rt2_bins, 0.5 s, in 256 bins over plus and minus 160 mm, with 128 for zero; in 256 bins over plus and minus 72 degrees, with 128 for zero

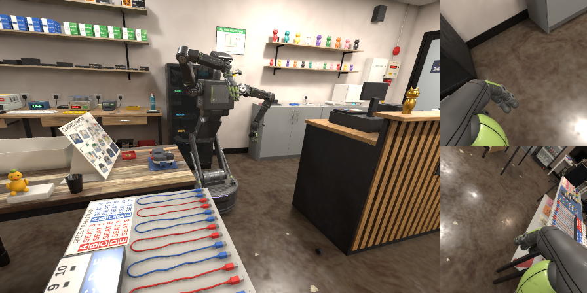R 422 -44 1107, 0 0 -100, 100 0 0, 96, tips 15 -12 123, 21 106 124, 4 106 125, -13 107 122, -28 104 102. L -40 495 609, 18 22 -96, 98 -16 14, 60, tips 15 -9 124, 23 -84 126, 7 -84 125, -10 -40 66, -22 -39 60. Base. Camera 1685 -713 1244, -86 40 -32, 41 91 4

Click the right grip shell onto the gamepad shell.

0 129 128 128 128 128 128 0 128 128 128 128 128 128 128 128 128 128 128 128 128 128 128 128 128 128 128 128 128 94 128 128 128 128 128 128 128 128 128 128 128 128 128 128 128 186 134 128
